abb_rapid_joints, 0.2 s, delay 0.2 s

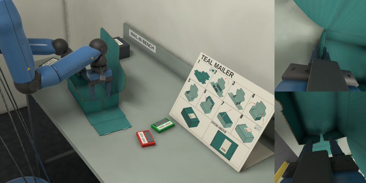R joints -16 2 99 0 -101 -72, 434 -109 85, 0 0 -100, 100 -3 0, 58. L joints -19 -11 97 -11 -55 22, 465 124 37, 54 -1 -84, -1 -100 1, 15. Torso joints 833. Base. Camera -96 -1494 1055, 38 75 -54, 89 -45 1
T_ROB_R: MoveAbsJ [-16.5,2.1,98.5,0.0,-100.6,-71.8], vmax, fine, tool0;
T_ROB_R: g_MoveTo 58.5;
T_ROB_L: MoveAbsJ [-18.7,-11.3,97.2,-11.4,-54.7,22.2], vmax, fine, tool0;
T_ROB_L: g_MoveTo 15.0;
Set_torso [833.0];
Set_base [0.0,0.0,0.0];

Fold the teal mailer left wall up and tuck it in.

T_ROB_R: MoveAbsJ [-16.3,2.1,97.6,0.2,-99.7,-72.0], vmax, fine, tool0;
T_ROB_R: g_MoveTo 59.1;
T_ROB_L: MoveAbsJ [-19.4,-11.1,96.9,-12.4,-54.8,23.2], vmax, fine, tool0;
T_ROB_L: g_MoveTo 0.2;
